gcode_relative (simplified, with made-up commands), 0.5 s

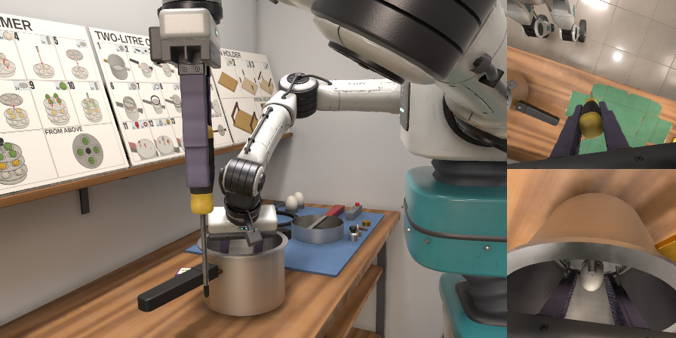R 462 -70 53, 20 -50 -85, 93 36 1, 51. L 382 330 328, 0 0 -100, -26 97 0, 29. Base. Camera 194 789 412, 26 -95 -16, -97 -26 -3

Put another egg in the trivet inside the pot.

T1 G91 G1 X0.1 Y-3.2 Z74.5 A0.0 B0.2 C0.0 S51.0
T2 G91 G1 X0.0 Y0.0 Z0.0 A0.0 B0.0 C0.0 S0.2
